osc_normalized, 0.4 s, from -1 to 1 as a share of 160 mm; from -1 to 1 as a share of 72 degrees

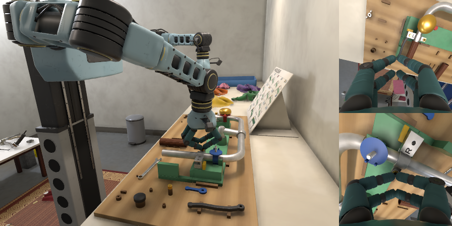R 459 -62 73, -5 11 -99, -91 -41 0, 0, tips 19 -8 109, 19 8 109, -19 5 107, -19 -6 107. L 404 367 205, 0 0 -100, 25 -97 0, 1, tips 19 11 129, 19 -7 128, -19 -8 128, -19 9 128. Base. Camera 564 -675 364, -30 92 -26, 95 30 -6

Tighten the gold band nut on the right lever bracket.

[0.019, 0.000, -0.001, -0.002, 0.000, -0.113, 1.00, 0.000, 0.000, 0.000, 0.000, 0.000, 0.000, 0.000, 0.000, 0.000, 0.000, 0.000, 0.000, 0.000, 0.000, 0.000, 0.000, 0.000, 0.000, 1.00, 0.000, -0.182, -0.116, 0.000, 0.239, -0.196, 0.000, 0.241, -0.189, 0.000, -0.243, -0.189, 0.000, 0.000, 0.000]
